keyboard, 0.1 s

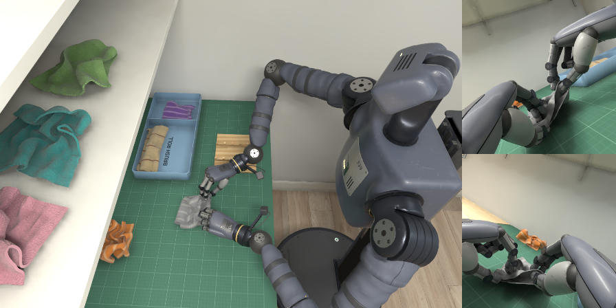R -82 997 614, -46 78 -44, -77 -59 -24, 0, tips 15 43 123, 23 55 125, 6 54 124, -10 43 56, -22 42 51. L -79 1033 551, -54 71 46, 72 67 -19, 16, tips 15 -32 125, 24 -63 125, 6 -63 125, -10 -40 66, -21 -39 59. Base. Camera 1840, 0 78 63, 100 0 0

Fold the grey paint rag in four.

R> r2 L> d2 f1 thumb 0 1 0
